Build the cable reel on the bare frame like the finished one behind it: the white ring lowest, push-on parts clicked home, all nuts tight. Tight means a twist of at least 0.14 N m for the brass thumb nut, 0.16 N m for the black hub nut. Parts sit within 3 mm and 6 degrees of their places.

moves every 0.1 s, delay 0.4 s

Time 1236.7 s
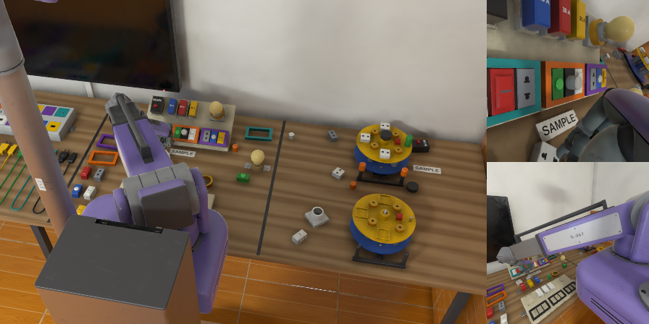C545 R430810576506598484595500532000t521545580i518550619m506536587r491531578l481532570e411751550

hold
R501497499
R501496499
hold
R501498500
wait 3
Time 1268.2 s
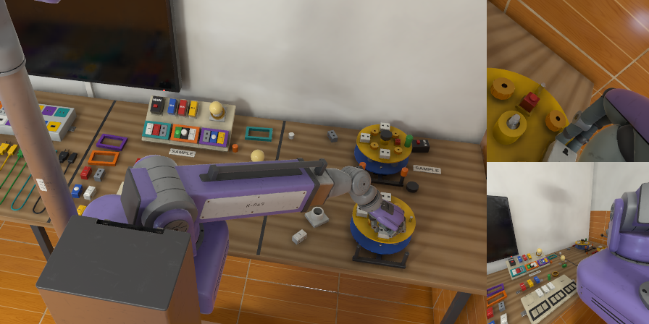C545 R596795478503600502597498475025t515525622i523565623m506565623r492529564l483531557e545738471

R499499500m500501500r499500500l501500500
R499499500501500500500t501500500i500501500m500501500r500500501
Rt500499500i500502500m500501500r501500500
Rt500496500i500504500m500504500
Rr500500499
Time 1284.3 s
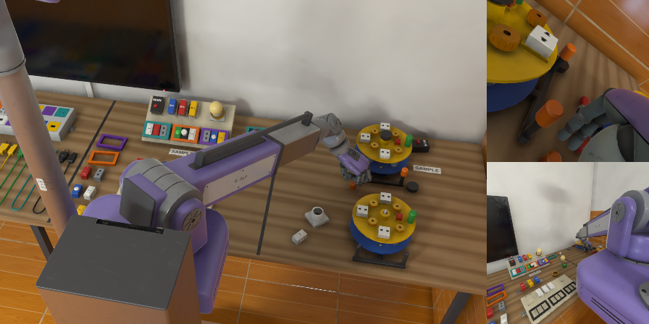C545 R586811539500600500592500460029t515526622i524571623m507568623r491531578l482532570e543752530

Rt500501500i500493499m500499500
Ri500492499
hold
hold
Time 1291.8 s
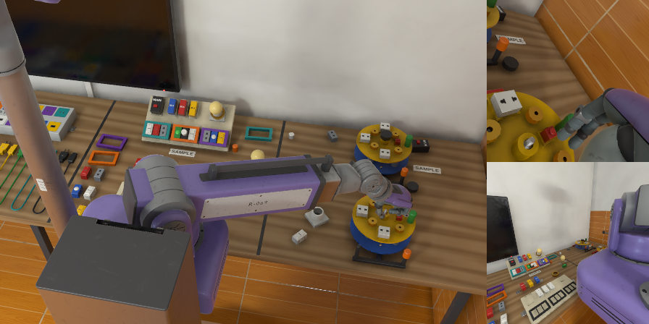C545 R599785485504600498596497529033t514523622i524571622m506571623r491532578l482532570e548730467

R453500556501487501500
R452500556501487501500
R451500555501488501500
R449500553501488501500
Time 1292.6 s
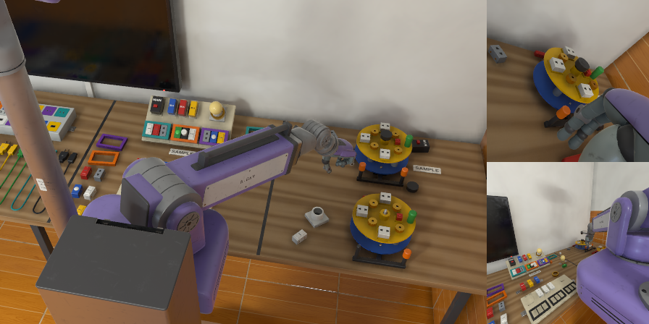C545 R564785533503600499581498559033t514523622i524571622m506571623r491532578l482532570e526729496

R440500542500487501500
R440500541501488502500
R439500539501487502500
R438501538501487502500
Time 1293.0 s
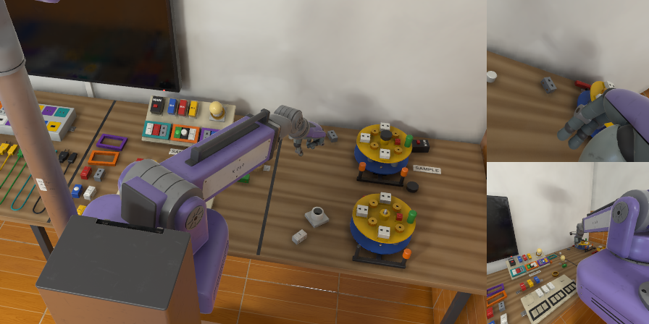C545 R546785549502600500571498570033t514523622i524571622m506571623r491532578l482532570e513729508

R437503535500487501500
R439507532500488501500
R446517526500490501500
R455527521501491502500
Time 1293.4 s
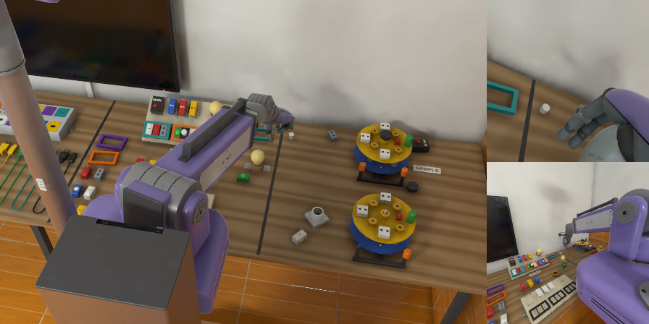C545 R521785568502600500557499582033t514523622i524571622m506571623r491532578l482532570e498729520

R467537515501494502500
R479541510501496501500
R490540504
R495534501500498501500
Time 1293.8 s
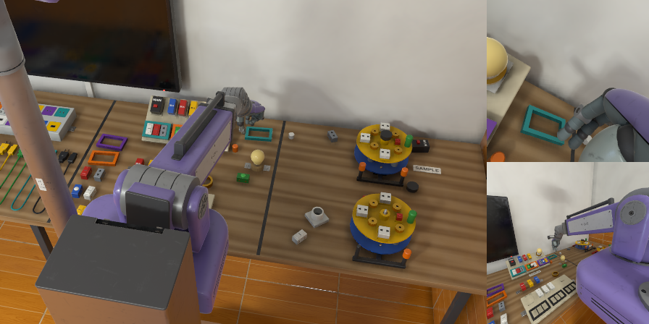C545 R499789580501600499545500589033t514523622i524571622m506571623r491532578l482532570e484731529

R498521500
hold
hold
hold
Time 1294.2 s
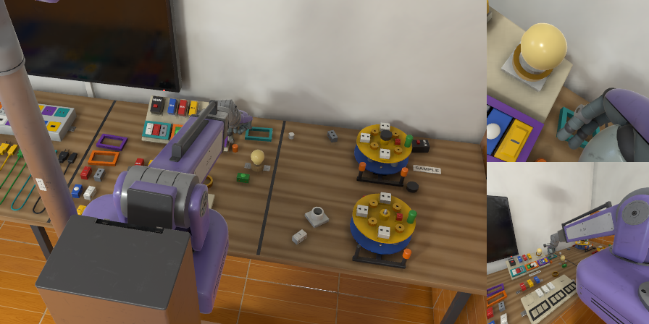C545 R491804583500600500540500592033t514523622i524571622m506571623r491532578l482532570e478744533

R501499499
hold
R501499499
R501499498
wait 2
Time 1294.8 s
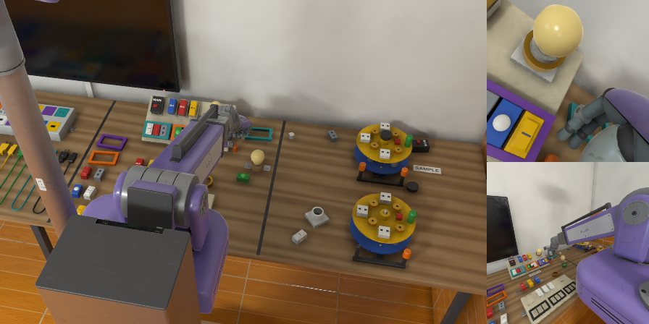C545 R491808583500600500539500592033t514523622i524571622m506571623r491532578l482532570e478748534

hold
R501509500t501501500i500502500m500499500
R501517500t501504500i500499500m500495500
R501519499
R500514499t500504500m500495500
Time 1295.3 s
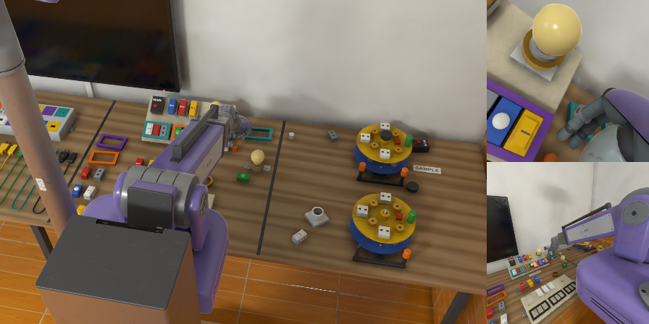C545 R491808583500600500539500592033t514523622i524571622m506571623r491532578l482532570e478748534

R500507499t500503500i500498500m500495500
Rt500503500m500495500
Rt500503500m500495500
Rt500503500m500495500
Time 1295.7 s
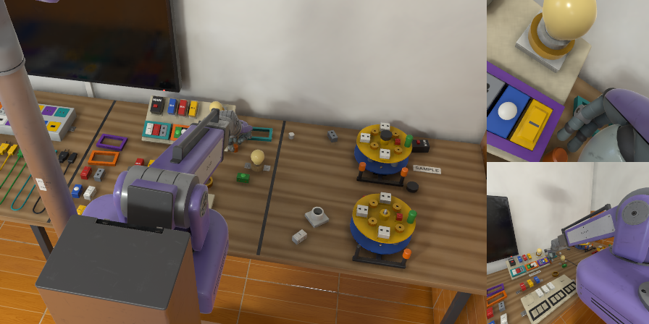C545 R491813583500600500539500592028t515526621i524571622m506568623r491532578l482532570e478752534

Rt500503500i500499500m500495500
Rt500499500m500501500
Rm500501500
Ri500499501
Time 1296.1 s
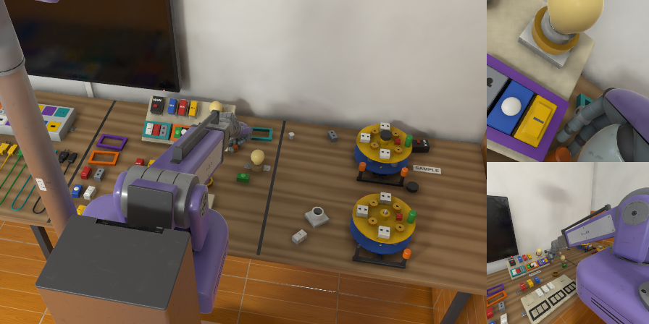C545 R491815583500600500539500592020t515530622i524569622m506561623r491532578l482532570e478754534

hold
Ri500497500
Ri500494499
Ri500493499
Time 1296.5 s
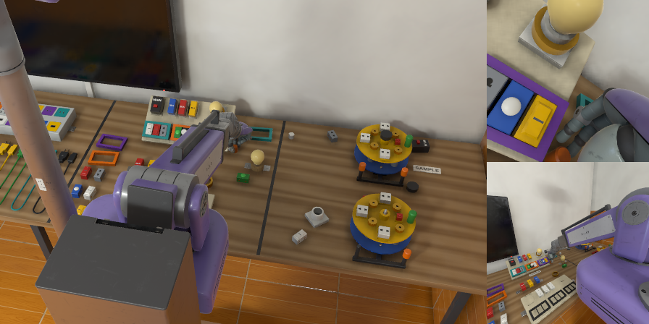C545 R491815583500600500539500592020t515529622i524568622m506561623r491532578l482532570e478754534

Ri500496500
Ri500498500
Ri500498500
Ri500496499
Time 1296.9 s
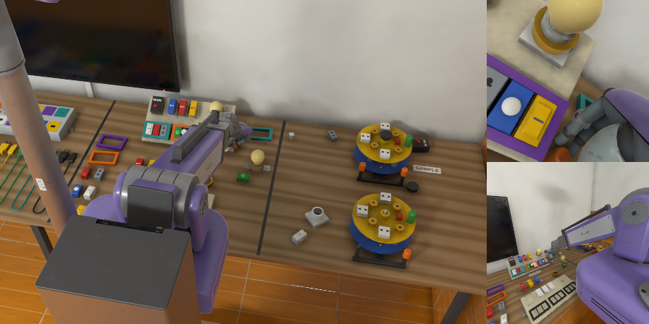C545 R491815583500600500539500592018t515529622i524564623m506561623r491532578l482532570e478754534

Ri500495499
Rt500502500i499499500m500498500
Rt500508498i499498499m500496498r500499498l501500499
Ri499499500r500499496l501499496
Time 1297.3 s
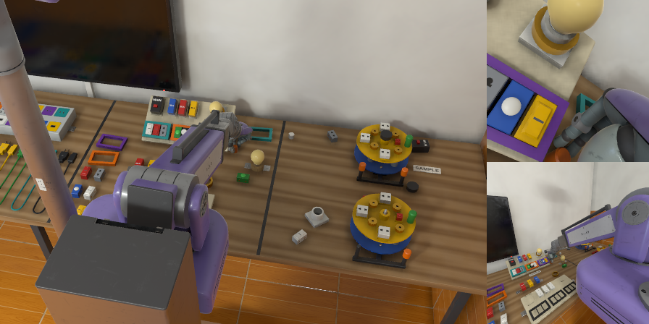C545 R491815583500600500539500592017t515529622i524561623m506561623r491532578l482532570e478754534

Ri499497500m500497499
Ri499496499r500499496l501499496
Rt501507499i499495499m500496499r500499496l501500496
Rt501508498i499495499r500499496l502500496
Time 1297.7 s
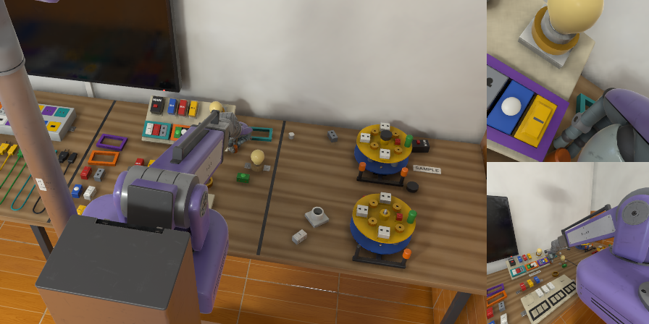C545 R491815583500600500539500592015t515529622i524559622m506559623r491532578l482532570e478754534

R501493500r500499496l501500496
R501482500r500499496l501500496
R502467499
R505454497r500499496l500500497
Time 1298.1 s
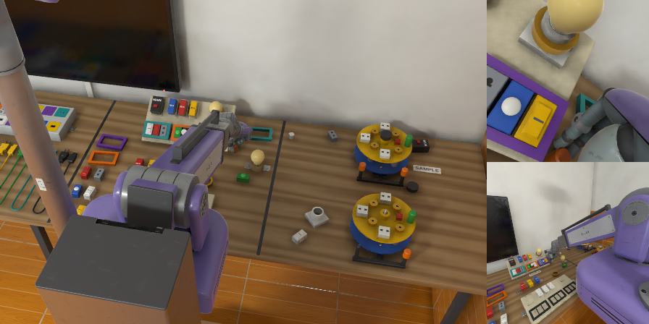C545 R491815583500600500539500592014t515530622i524559622m507559623r492530573l483531564e478754534

R516450490500499499500
R532454481500497499500t501510497m499495498r500500496
R547468472500495500500t502511497i499495499
R555484466500494501500t502512496i499494498r500500497
